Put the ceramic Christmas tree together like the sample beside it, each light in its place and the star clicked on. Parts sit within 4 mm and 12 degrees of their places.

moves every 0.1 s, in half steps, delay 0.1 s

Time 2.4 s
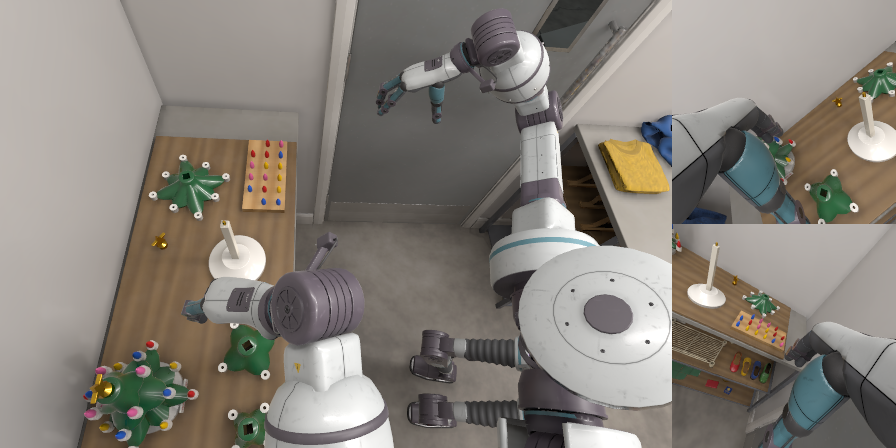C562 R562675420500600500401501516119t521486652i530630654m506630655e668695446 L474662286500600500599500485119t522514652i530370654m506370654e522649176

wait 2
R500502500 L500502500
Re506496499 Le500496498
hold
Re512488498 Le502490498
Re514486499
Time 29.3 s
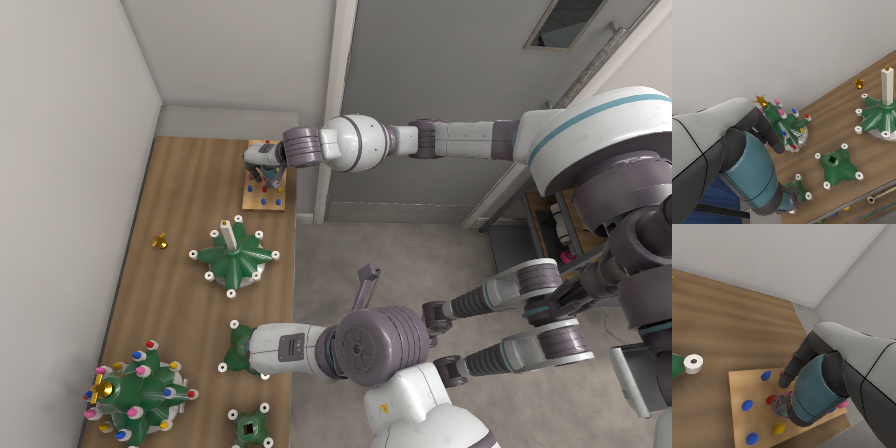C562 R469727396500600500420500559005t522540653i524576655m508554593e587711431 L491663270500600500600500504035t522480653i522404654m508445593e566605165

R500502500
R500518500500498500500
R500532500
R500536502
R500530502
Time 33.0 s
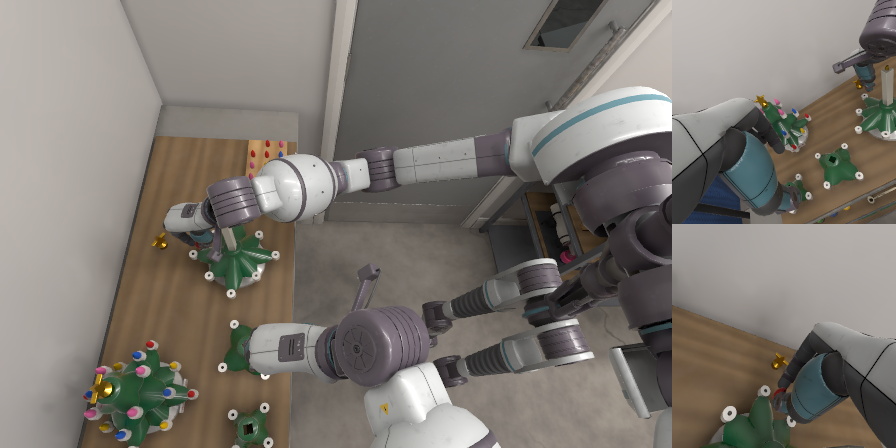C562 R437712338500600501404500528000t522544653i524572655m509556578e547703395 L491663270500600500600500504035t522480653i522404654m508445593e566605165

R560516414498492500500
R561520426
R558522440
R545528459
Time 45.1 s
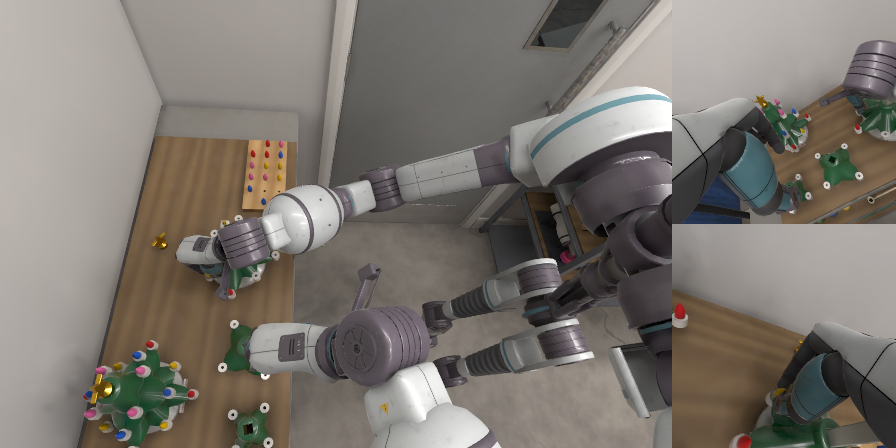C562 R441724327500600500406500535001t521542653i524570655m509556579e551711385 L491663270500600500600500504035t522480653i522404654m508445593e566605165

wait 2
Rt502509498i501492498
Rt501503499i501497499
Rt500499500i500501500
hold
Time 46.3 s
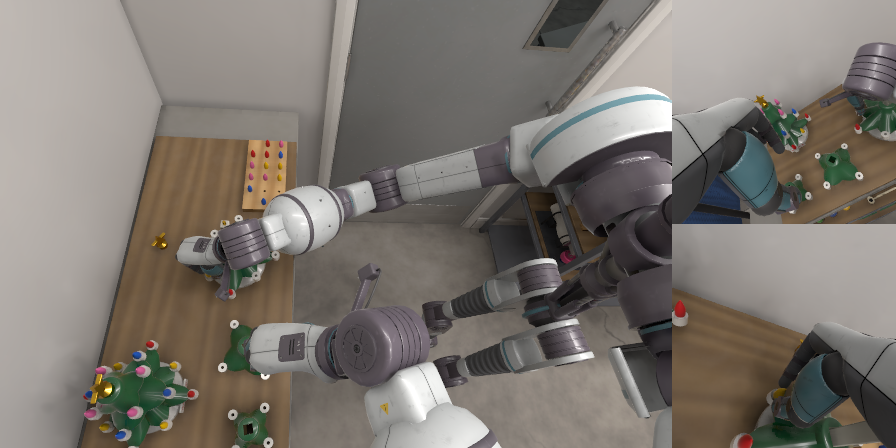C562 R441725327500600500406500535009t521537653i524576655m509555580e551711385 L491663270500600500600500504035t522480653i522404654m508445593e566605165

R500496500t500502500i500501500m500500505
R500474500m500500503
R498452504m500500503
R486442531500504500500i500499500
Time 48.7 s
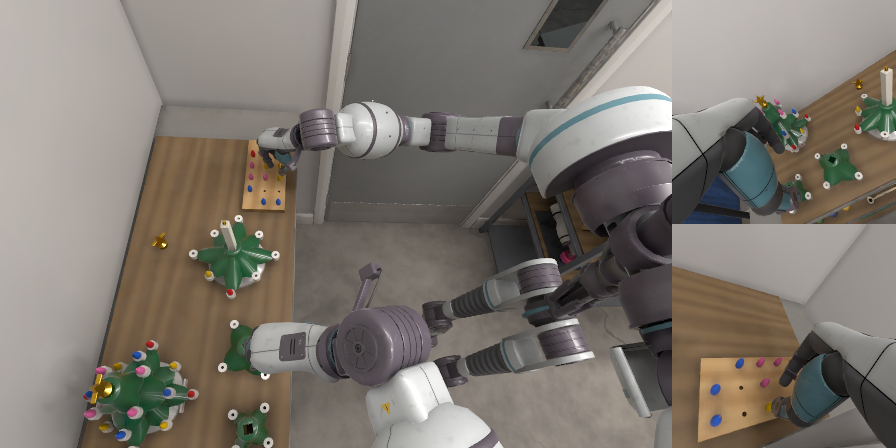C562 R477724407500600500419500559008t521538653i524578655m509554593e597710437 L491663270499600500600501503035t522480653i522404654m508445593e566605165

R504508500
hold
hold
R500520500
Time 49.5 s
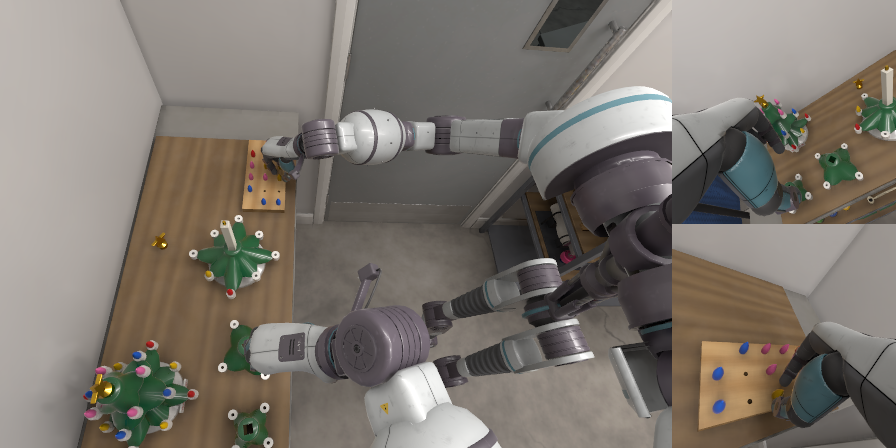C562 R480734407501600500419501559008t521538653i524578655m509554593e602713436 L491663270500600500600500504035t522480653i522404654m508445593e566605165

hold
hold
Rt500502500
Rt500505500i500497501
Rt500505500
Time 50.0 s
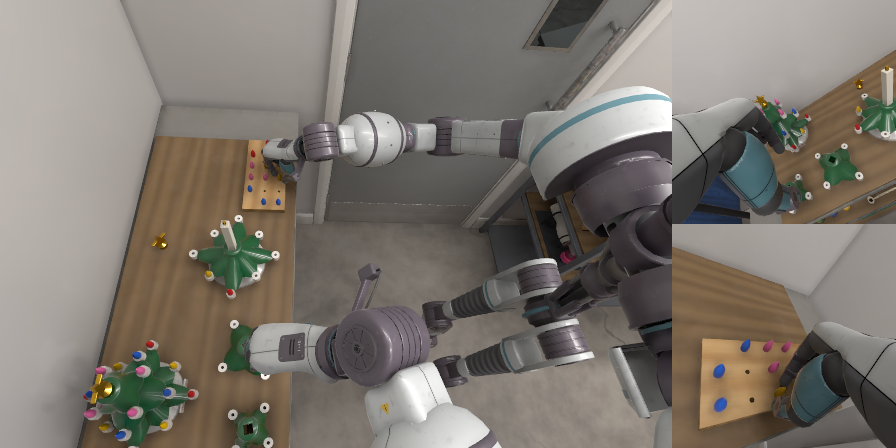C562 R480735407500600500419500559007t522539653i524578655m509554593e603713436 L491663270500600500600501504035t522480653i522404654m508445593e566605165

Rt500505500i501495500
Rt500505500i501493500
Rt500501499i501497499
Rt500505498i501494498m500500499
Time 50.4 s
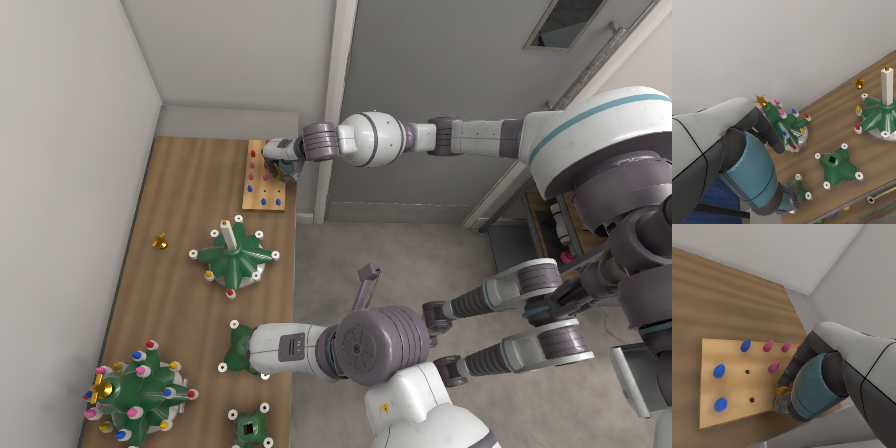C562 R480735407500600500419500559001t522543654i524574656m509554593e603713436 L491663270500600500600500504035t522480653i522404654m508445593e566605165

Rt501509497i501491497m500499496
R500498500t501512496i501489496
R500486500m500500496
R500472498m500500496
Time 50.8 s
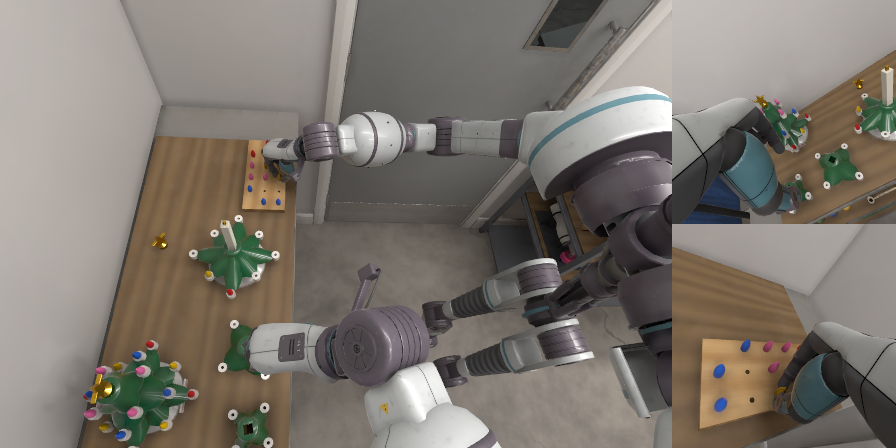C562 R480735407500600500419500559000t521543653i524573655m509554590e603713436 L491663270500600500600500504035t522480653i522404654m508445593e566605165

R500458496i502489497m500500496
R503452486500496500500t502511497m500500496
R509456453500486500500t501508498i501492498m500500496e482490505
R517468419500476498500t501506499i500494499m500500496e482496499
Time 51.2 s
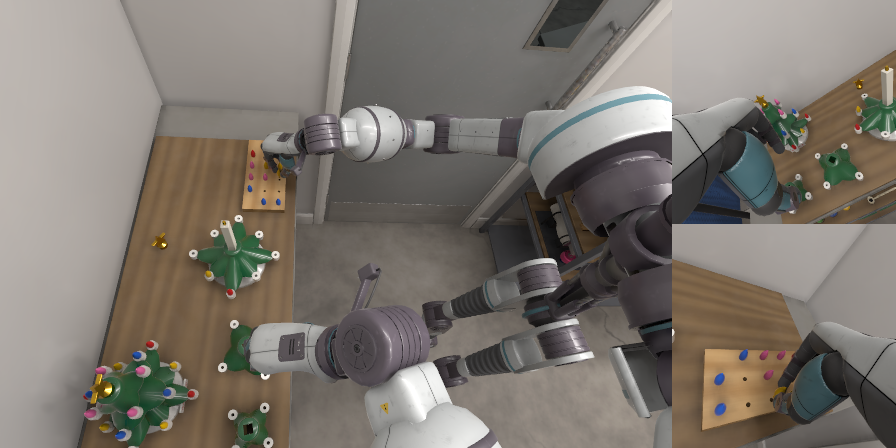C562 R480726405500600500418500557000t521544653i524573655m509554584e600712437 L491663270500600500600500504035t522480653i522404654m508445593e566605165

R521480399500472498500i501494498m500500497e481504489
R517484393500472500500t502508498i501493498m500501497
R513488391500470500500t502509497i501492497
R507490390498470500500t502511497i501491497m500501498
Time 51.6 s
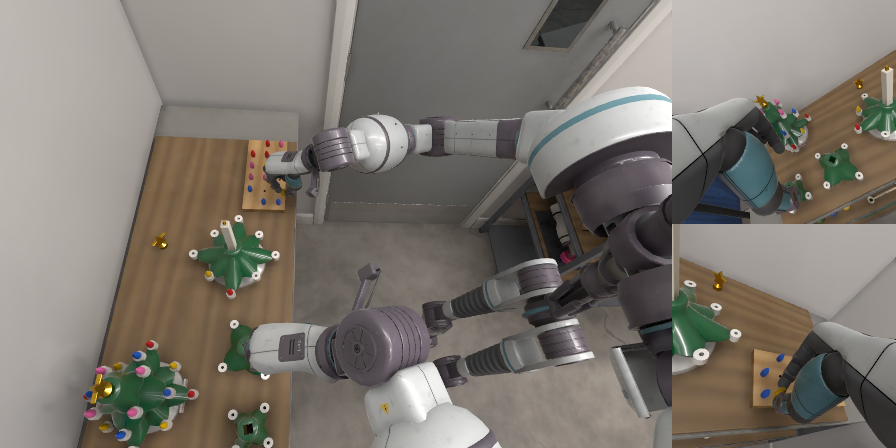C562 R484721384500600501408500539000t521543653i524573655m509555580e596712435 L491663270500600500600500504035t522480653i522404654m508445593e566605165

R501490392498470500500t502511497i502490497m500501499
R495490391498470500500t502512497i502489497
R487490393498470500500
R479490392498472500500e441502454
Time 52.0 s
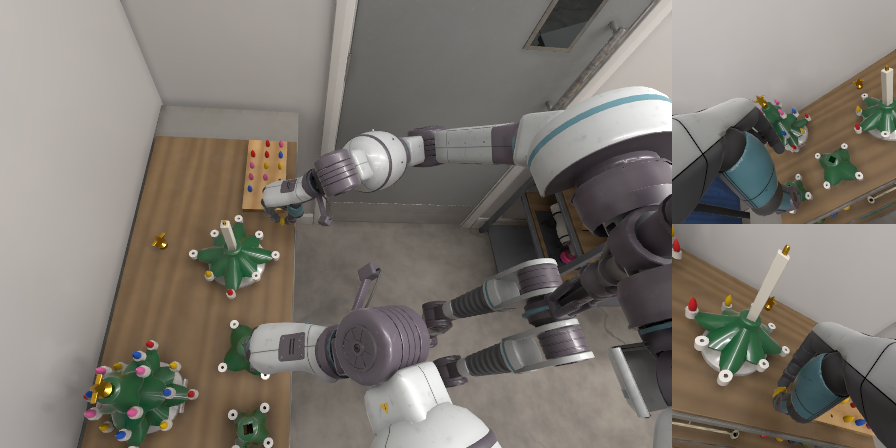C562 R484719360500600500402500518000t522544653i524573655m509556579e588715427 L491663270500600499600500504035t522480653i522404654m508445593e566605165

R469492396500472500500e437498450
R461494401500474500500
R454498411498482500500
R451504425
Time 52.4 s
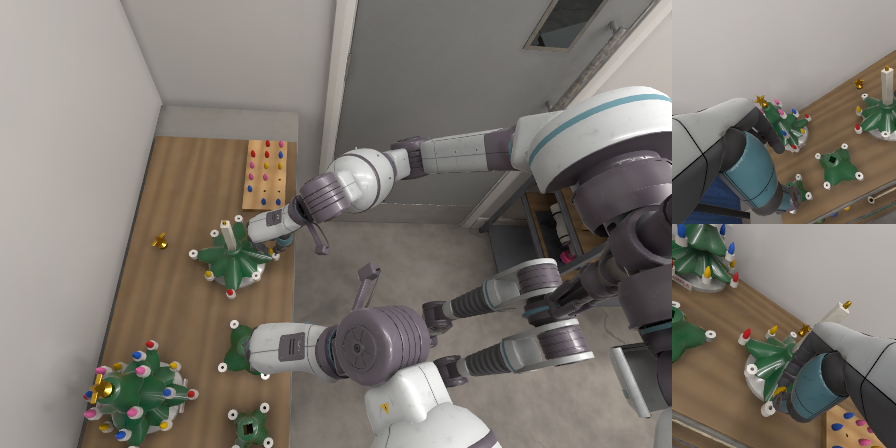C562 R477717338500600501400500498000t522544653i524573655m509556579e575715415 L491663270500600499600501504035t522480653i522404654m508445593e566605165

R458512445
R472518466
R487514487
R496506498
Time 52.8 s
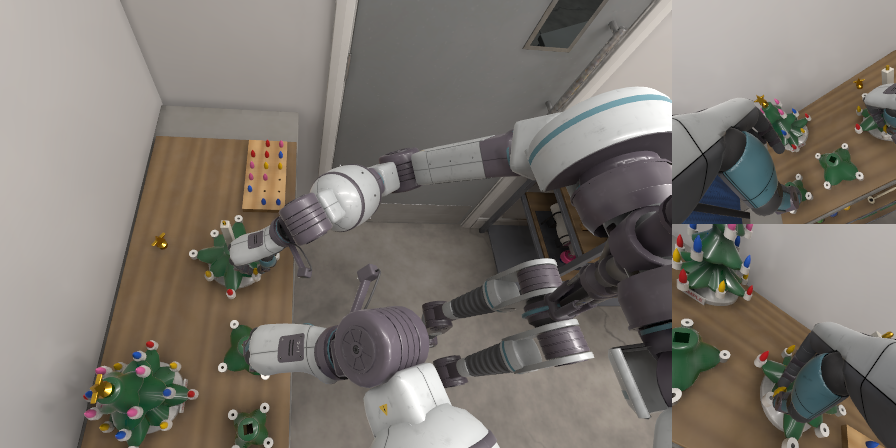C562 R470720328501600501400501497000t522544653i524573655m509556579e566716404 L491663269500600500600500504035t522480653i522404654m508445593e566605165

hold
hold
hold
R500504502
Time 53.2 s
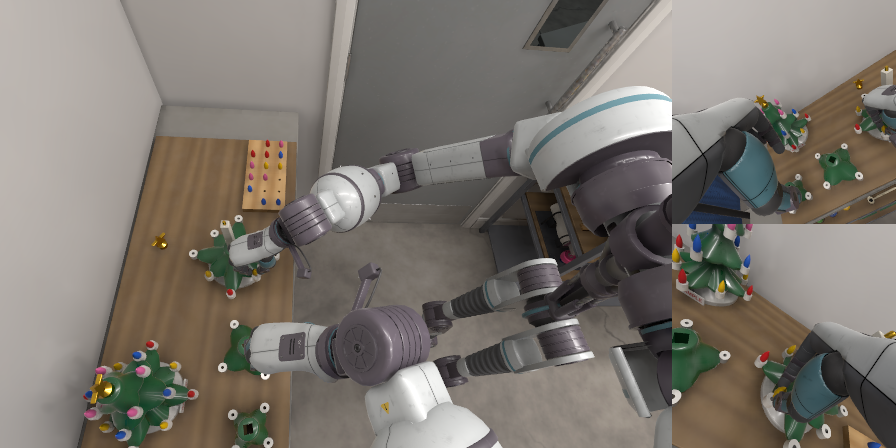C562 R470720328500600500400500497000t522544653i524573655m509556579e567716404 L491663270499600500600501504035t522480653i522404654m508445593e566605165

R500506502
R500510502
R500510500
R500510500
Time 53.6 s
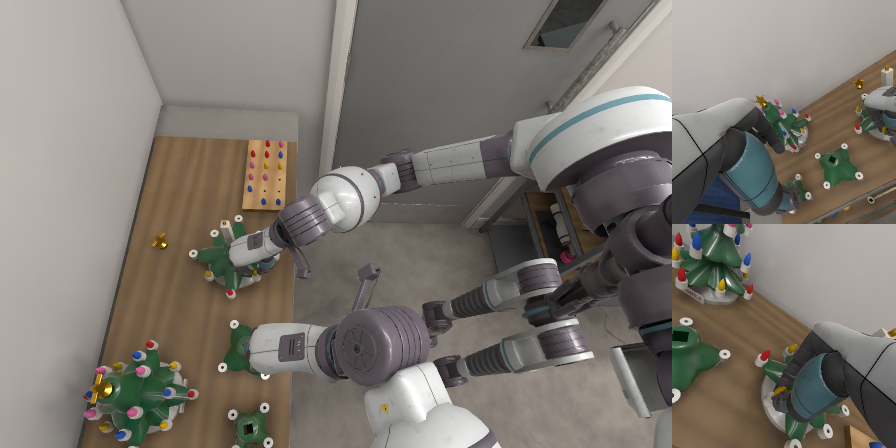C562 R470722328500600500400500497000t522544653i524573655m509556579e567716404 L491663270500600500600500504035t522480653i522404654m508445593e566605165

R500508500
R500510500
R498510500
R498510500
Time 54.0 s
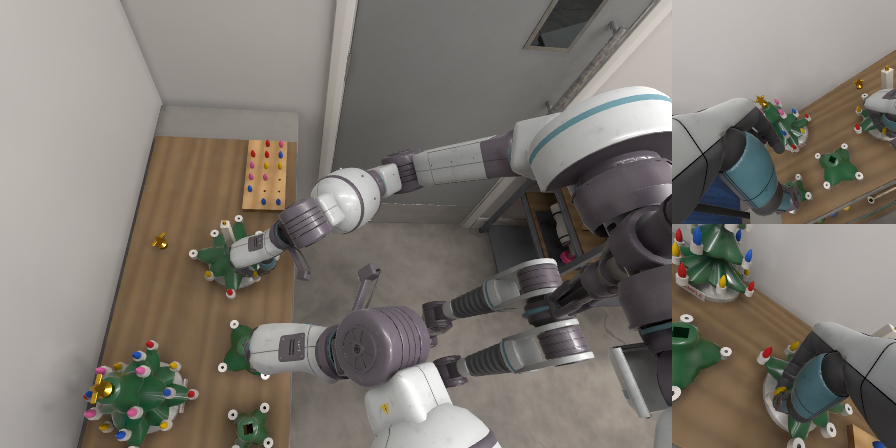C562 R470724328500600500400500497000t522544653i524573655m509556579e568717404 L491663270500600500600501504035t522480653i522404654m508445593e566605165

R500508500
R500506500t502509497i501491497
Rt502506498i500494498
hold
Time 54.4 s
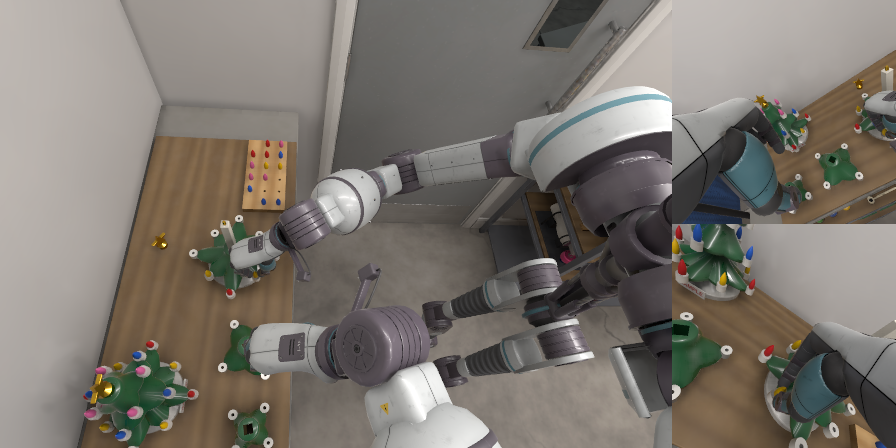C562 R469725328500600500400500497000t522544653i524573655m509556579e569717405 L491663270500600500600500504035t522480653i522404654m508445593e566605165

Rt502505499i501495499m500500501
Rt501504499i500496499
Rt500501500i500499500
Rt499500500i500500499m500500499
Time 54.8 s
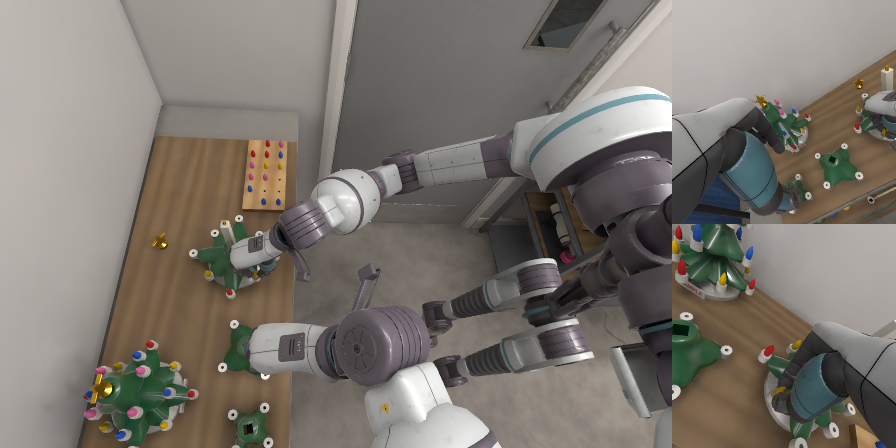C562 R469725328500600500400500497001t523543653i524573655m509556580e569717405 L491663270500600500600501504035t522480653i522404654m508445593e566605165

Rt500499500m500500499
Ri500501500
Rt500499499
Rt500497499i500503500
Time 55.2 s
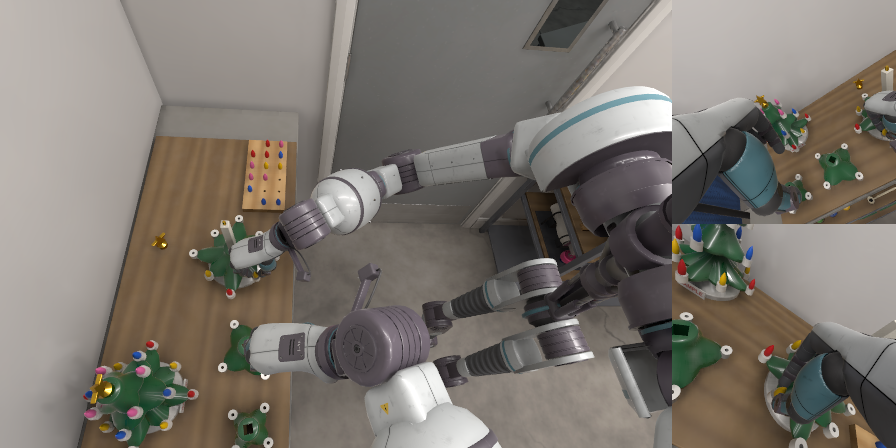C562 R469725328500600500400500497003t522542653i524575655m509556579e569717405 L491663270500600500600500504035t522480653i522404654m508445593e566605165

Rt500496500i500504500
Rm500500502
Ri499501500m500499506
R500496500t499500500m500497507
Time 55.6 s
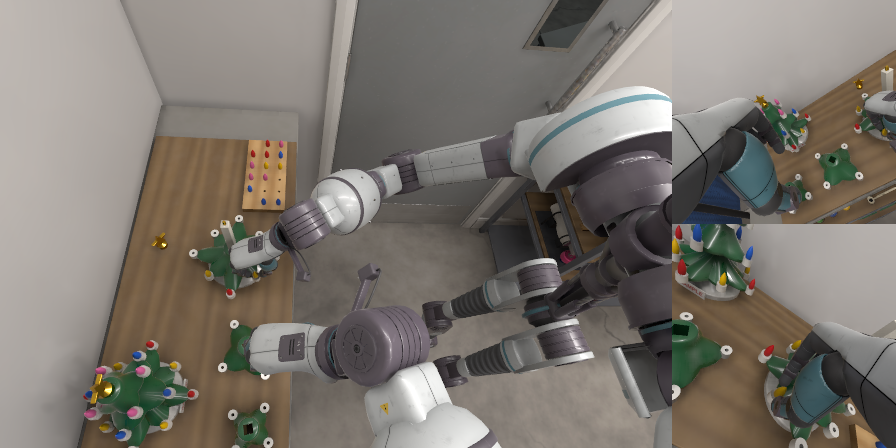C562 R469725328500600500400500497009t522538653i524579655m509556580e569717405 L491663270500600500600500504035t522480653i522404654m508445593e566605165

R500476500m500499508
R504454504m500501505
R520444525m500501505
R539450551
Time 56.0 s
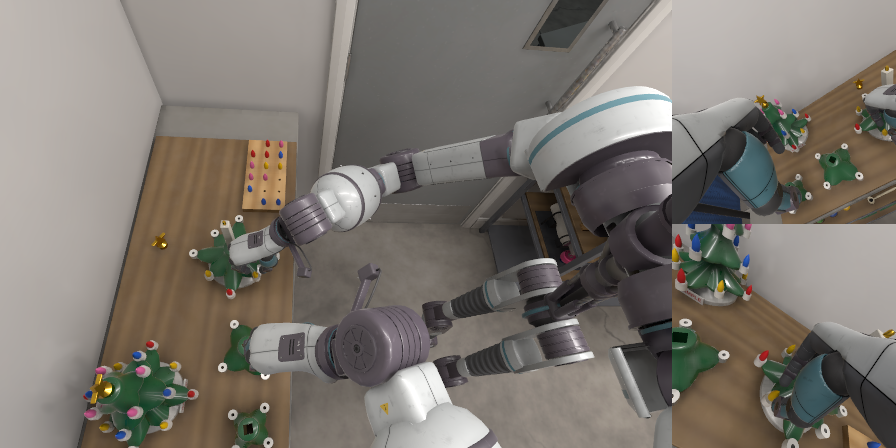C562 R470719329500600500400500497008t521538653i523578655m509555589e567716404 L491663270499600500600501504035t522480653i522404654m508445593e566605165

R547460575m499500503e530484566
R546468587e539482577
R540478597m500500502e547480579
R527484602e551476578
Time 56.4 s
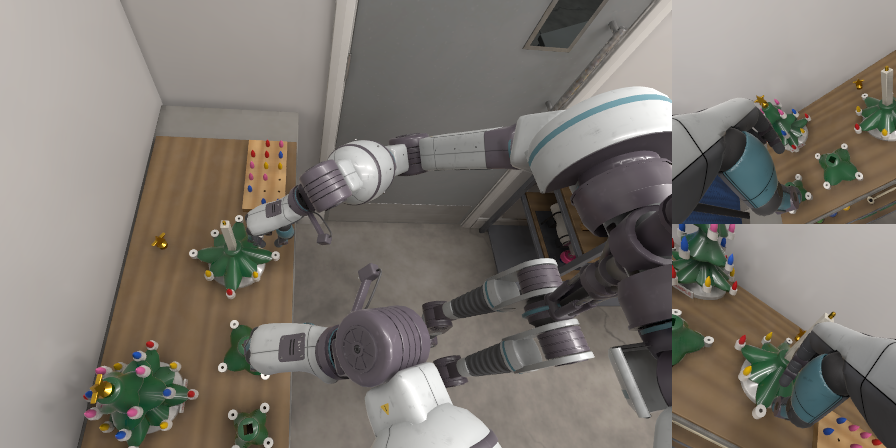C562 R479711345499600500400499497008t521538653i523578655m508554592e573713417 L491663270499600500600501504035t522480653i522404654m508445593e566605165

R513486605
R503490606
R495496606
R485498605
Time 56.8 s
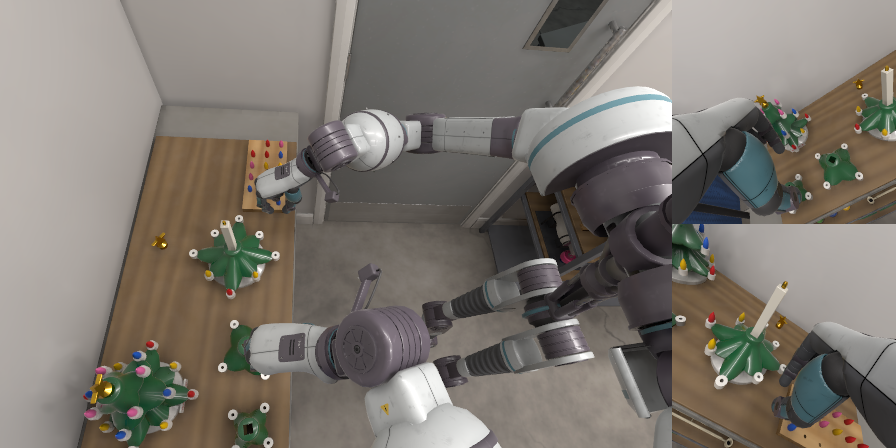C562 R482708367500600500400500497007t521538653i523578655m509554593e584708433 L491663270500600500600500504035t522480653i522404654m508445593e566605165

R475502605
R467506602
R461512600496492498500
R459516597490480497500
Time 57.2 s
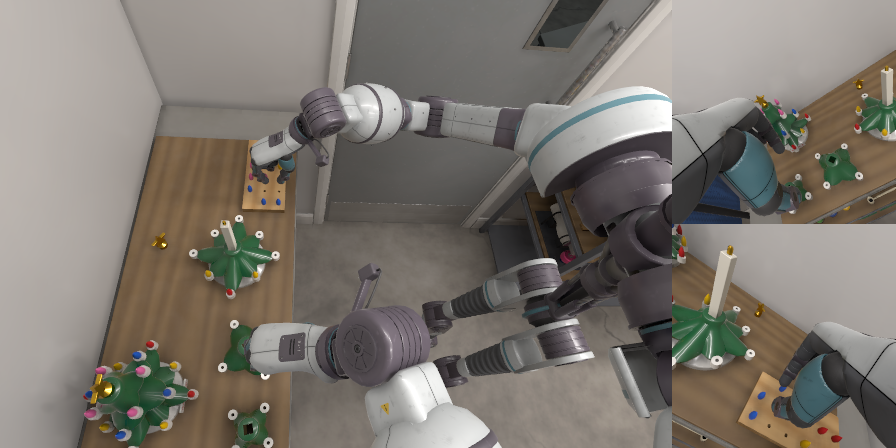C562 R476709389501600499400501496007t521538653i523578655m509554593e591701444 L491663270499600500600501504035t522480653i522404654m508445593e566605165

R455520599486474497500
R453524597486474497500
R454530595484472497500e487486507
R456536591484472497500e476490496
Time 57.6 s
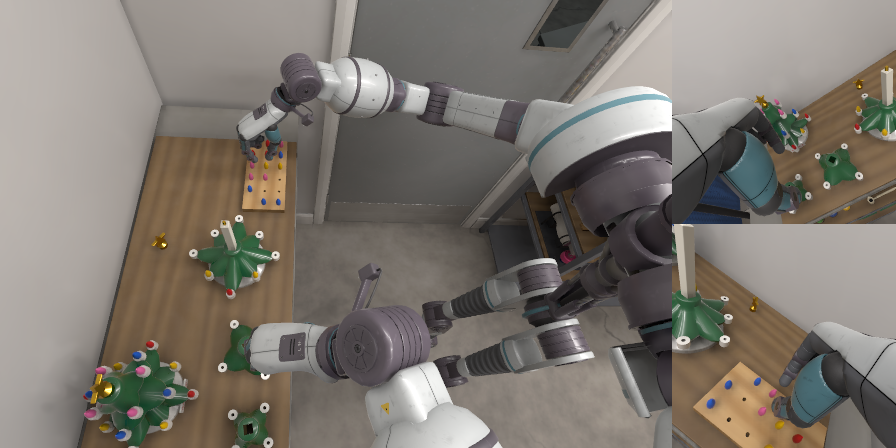C562 R467714409505599490403502477007t521538653i523578655m509554593e593695450 L491663270499600500600501504035t522480653i522404654m508445593e566605165

R458542583486474499500
R465544574490478499500
R479550551494488498500
R488542529498496500500
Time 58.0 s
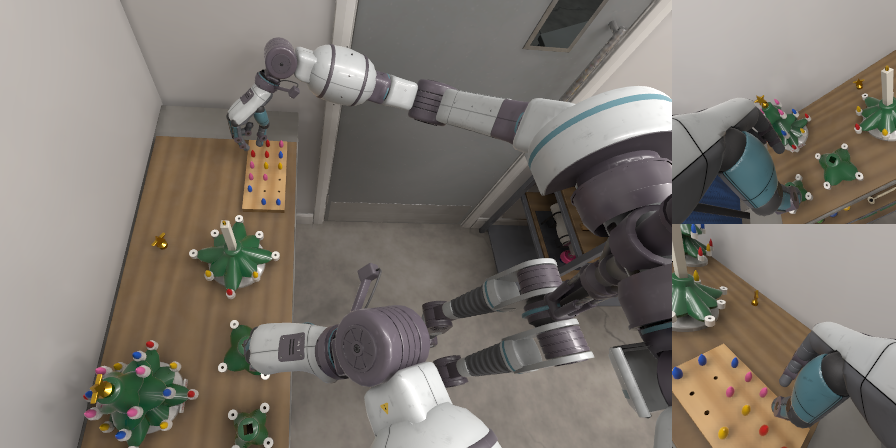C562 R459723426509598481409501460007t521538653i523578655m509554593e586693448 L491663270500600500600500504035t522480653i522404654m508445593e566605165

R495524512
hold
hold
hold
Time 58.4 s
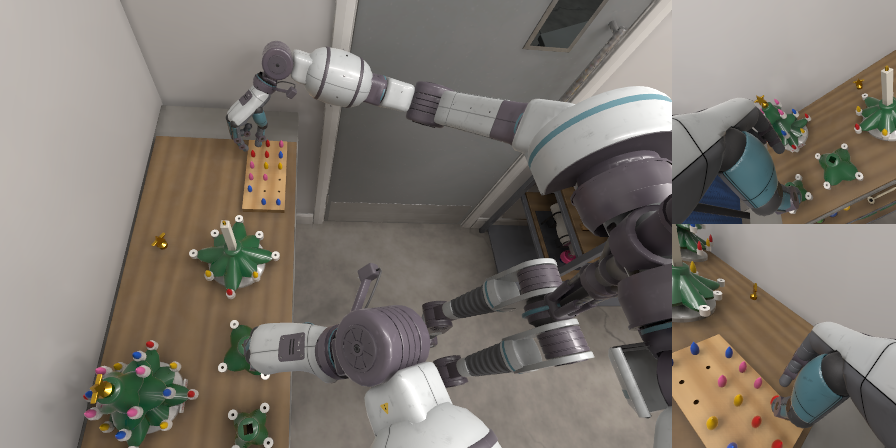C562 R458727428509598481409501459007t521538653i523578655m509554593e585694447 L491663270499600500600501504035t522480653i522404654m508445593e566605165

R500520500
R500536500
R500540498
R500528498
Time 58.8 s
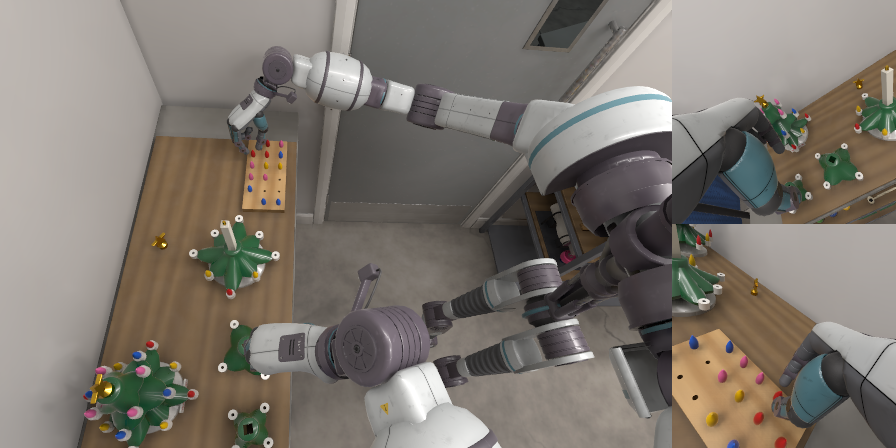C562 R458732428509598481409501459007t521538653i523578655m509554593e585695446 L491663270500600500600500504035t522480653i522404654m508445593e566605165

R500516498
R502506500
hold
R500502500
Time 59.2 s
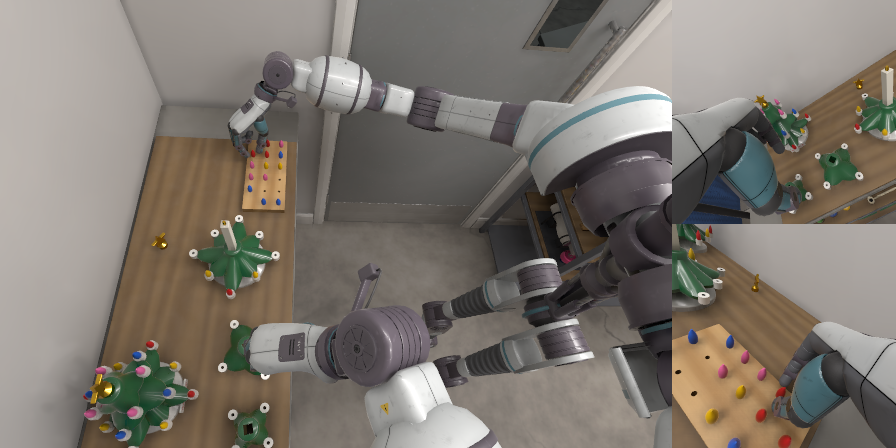C562 R458735428509598481409501459007t521538653i523578655m509554593e586696445 L491663270499600500600501504035t522480653i522404654m508445593e566605165

hold
hold
Rt500503500i501495500
Rt500504500i501494500
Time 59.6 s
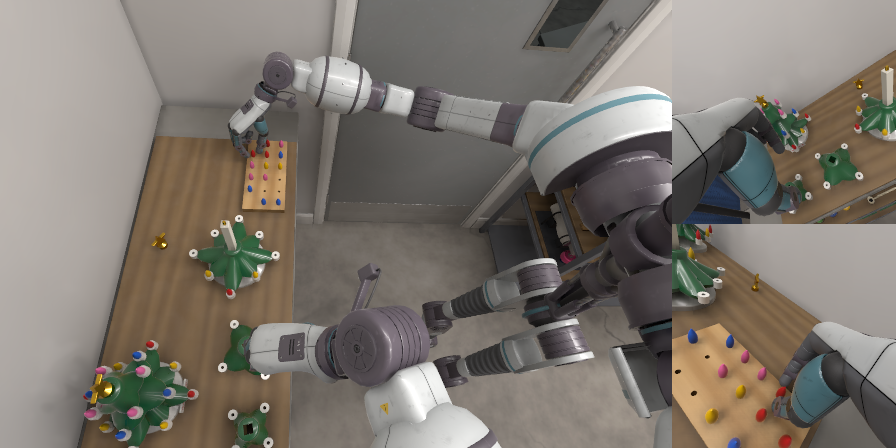C562 R458735428509598481409501459007t521538653i523578655m509554593e586696445 L491663270500600500600500504035t522480653i522404654m508445593e566605165

Rt500504500i501494500
Rt500504500i501494500
Rt500501500i500497499
Rt501505498i501493497m500500498
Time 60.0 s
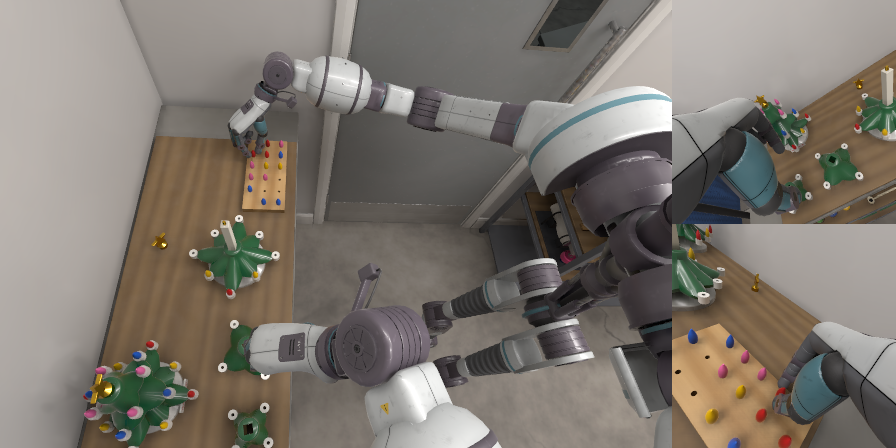C562 R458735428509598481409501459001t521542653i524572656m509554593e586696445 L491663270500600500600501504035t522480653i522404654m508445593e566605165

Rt501509497i502490496m500499496
Rt501511496i502490496
R500492500t501511497m500500496
R500478500i501490497m500500496
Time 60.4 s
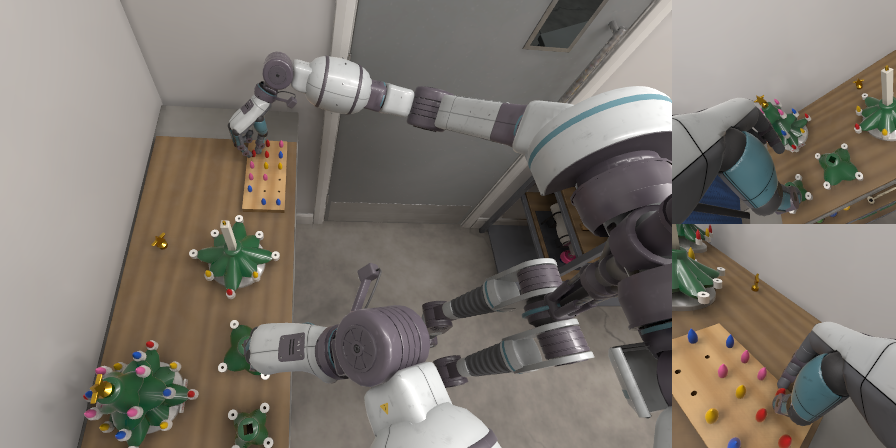C562 R458735428509598481409501459000t521542653i525571654m509553589e586696445 L491663270500600500600500504035t522480653i522404654m508445593e566605165

R500464500m500500496
R500456496m500500496
R492452475500498500500
R478454442500494500500m500500496
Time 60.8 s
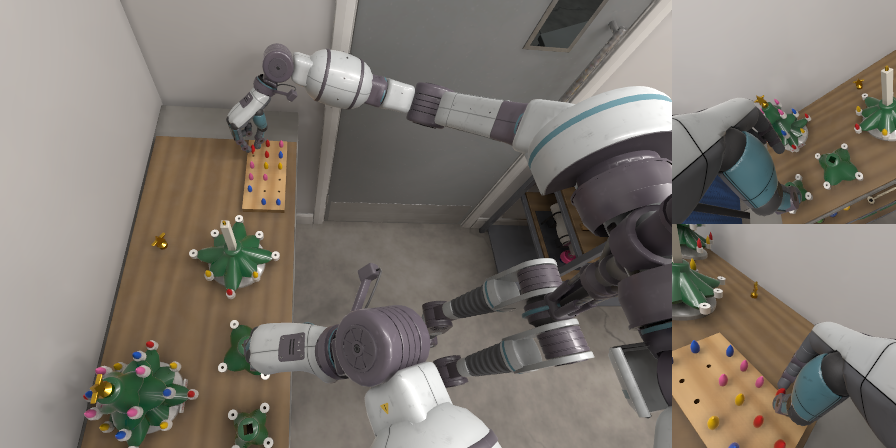C562 R458727427509598481409501459000t521542653i524571655m509554584e585694447 L491663270500600500600501504035t522480653i522404654m508445593e566605165

R470462414500492500500
R465472401500492500500m500500497
R465480399500492500500m500501498
R465482399500490500500
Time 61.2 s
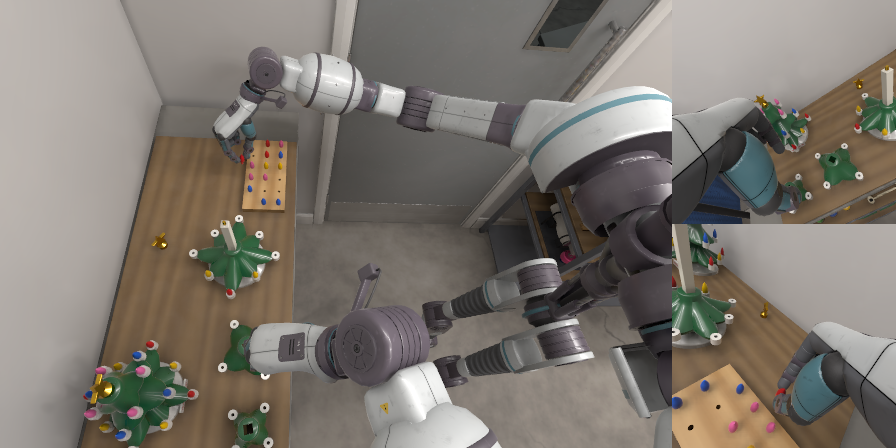C562 R452721412510598482411501455000t521542653i524571655m509554581e577694442 L491663270500600500600500504035t522480653i522404654m508445593e566605165

R467486400500490500500m500502498
R465488399500492502500
R465490399500492502500
R465490399500492500500
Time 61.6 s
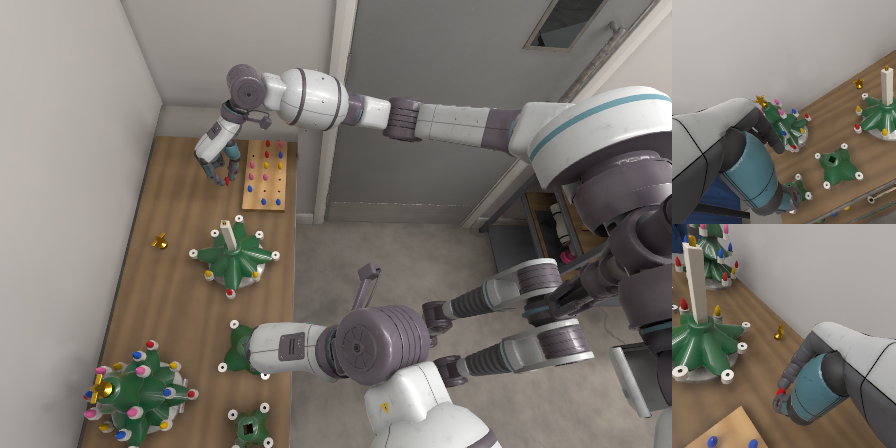C562 R445717390511598483414501449001t521542653i524571655m509556579e566695433 L491663270500600499600500504035t522480653i522404654m508445593e566605165

R465490399500492500500
R465492399498492500500
R465496399498492500500
R465498399500492502500
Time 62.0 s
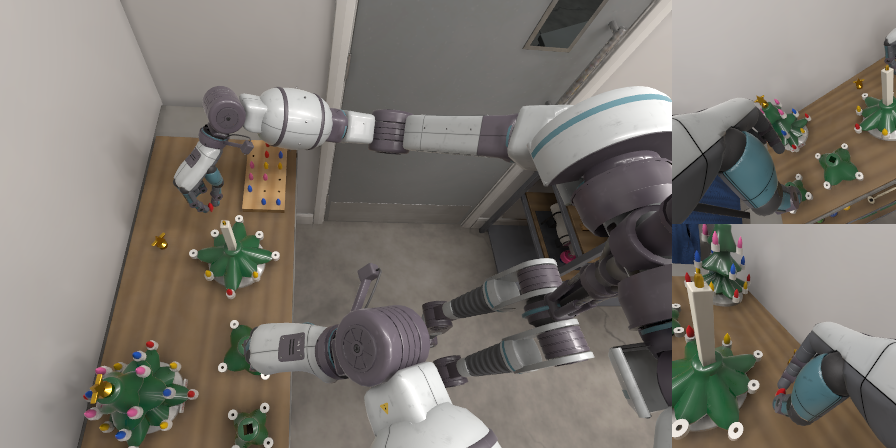C562 R437715369513598483418501443001t521542653i524571655m509556578e555695421 L491663270500600500600500504035t522480653i522404654m508445593e566605165

R466504404500492502500
R470510410500492500500
R477518430500494500500
R483526457500496502500
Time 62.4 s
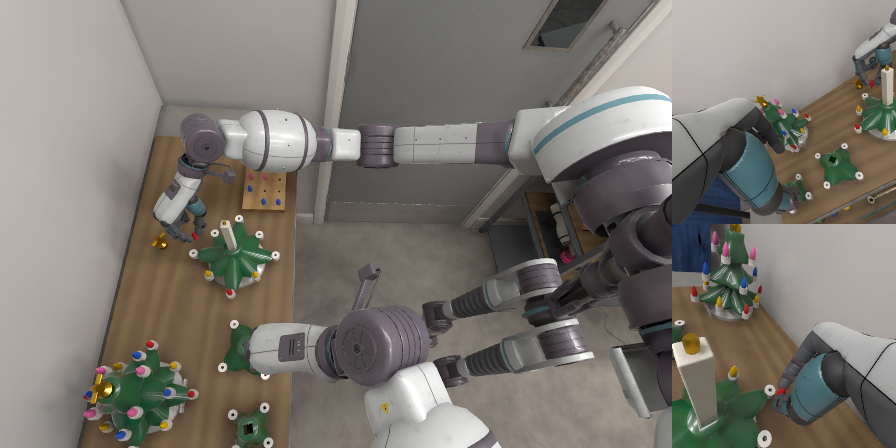C562 R430716346514598484422501438001t521542653i524571655m509556578e545694407 L491663270500600500600500504035t522480653i522404654m508445593e566605165

R493528480
R498514494
hold
hold
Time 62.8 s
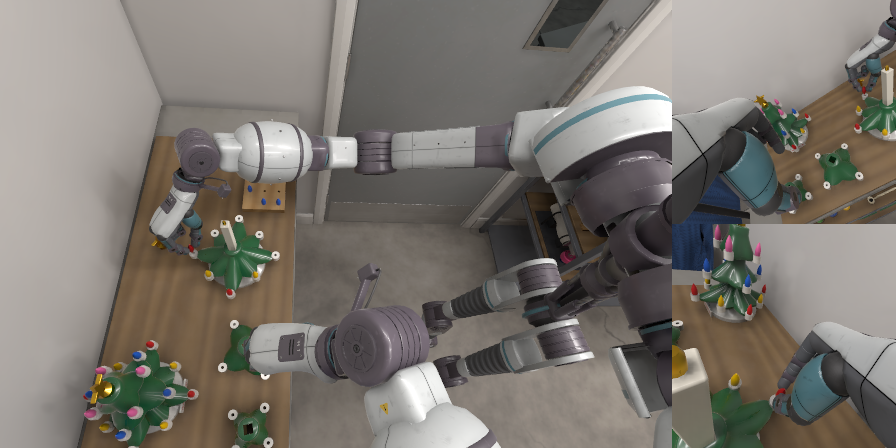C562 R428721342514598484422501437001t521542653i524571655m509556578e543695402 L491663270500600500600501504035t522480653i522404654m508445593e566605165

hold
R500502500
R500504500
R502508500t503511497
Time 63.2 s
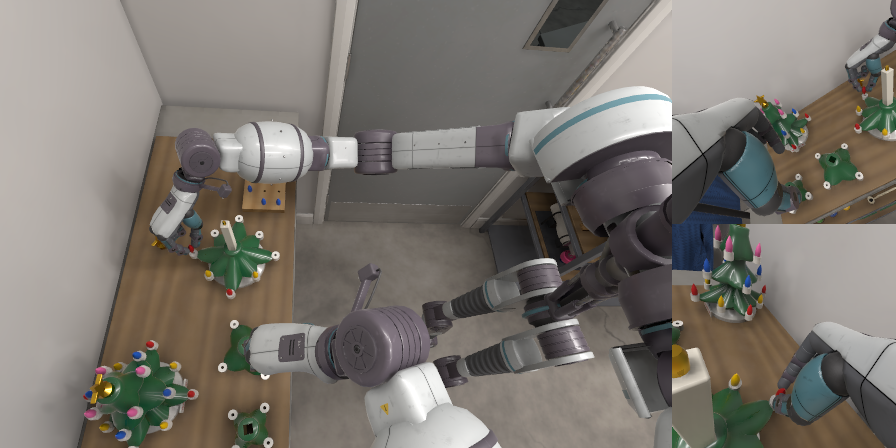C562 R428721342513598484422500437001t521542653i524571655m509556578e543695402 L491663270500600500600500504035t522480653i522404654m508445593e566605165

R502510500
R502510500
R500508500
R500508500
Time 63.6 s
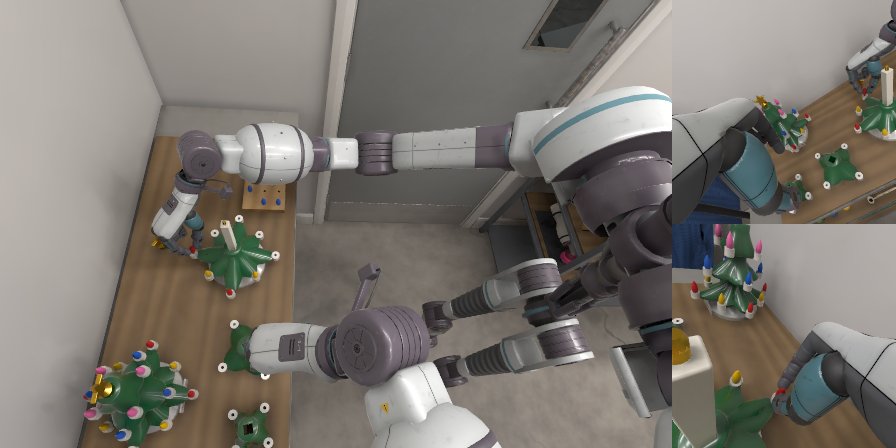C562 R429723342514598484422501437001t522542653i524571655m509556578e544696402 L491663270500600500600500504035t522480653i522404654m508445593e566605165

R500510500
R500510500
R500510500
R500506500
